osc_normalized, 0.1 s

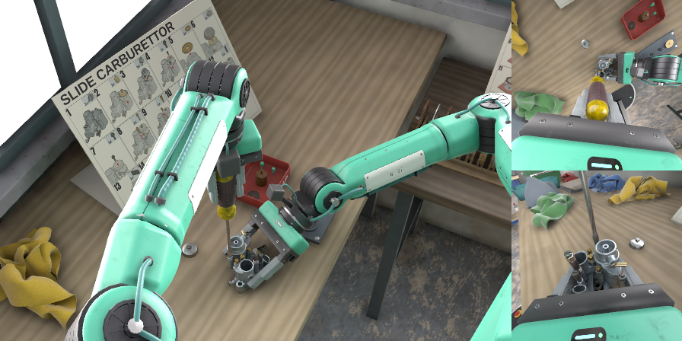R 561 -60 20, 28 84 -47, 95 -32 0, 75. L 573 -42 254, -5 4 -100, -57 -82 0, 31. Base. Camera 139 433 1053, 40 -51 -76, -79 -61 -1

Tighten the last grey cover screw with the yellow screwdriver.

[0.000, 0.000, 0.000, 0.000, 0.000, 0.000, -0.19, 0.000, 0.000, 0.000, 0.000, 0.000, 0.000, 1.00, 0.000, 0.000, 0.000]
